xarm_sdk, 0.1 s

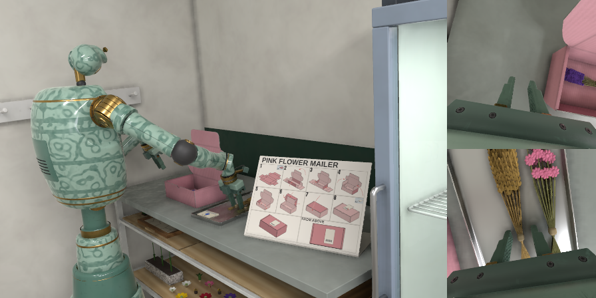R 492 -366 18, 26 3 -97, 7 -100 -1, 36. L 441 152 130, 42 -2 -91, -4 -100 0, 26. Base. Camera -662 -1779 635, 60 77 -20, 77 -63 -9
right.set_servo_cartesian([491.6, -365.8, 18.4, -179.2, -14.9, 3.6])
right.set_gripper_position(279)
left.set_servo_cartesian([440.8, 151.7, 130.3, 179.9, -25.0, -2.0])
left.set_gripper_position(204)
base.move(0.0, 0.0, 0.0)

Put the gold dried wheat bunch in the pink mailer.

right.set_servo_cartesian([491.6, -366.1, 17.4, -179.2, -14.7, 3.7])
right.set_gripper_position(257)
left.set_servo_cartesian([440.7, 151.6, 130.2, 179.9, -25.0, -2.0])
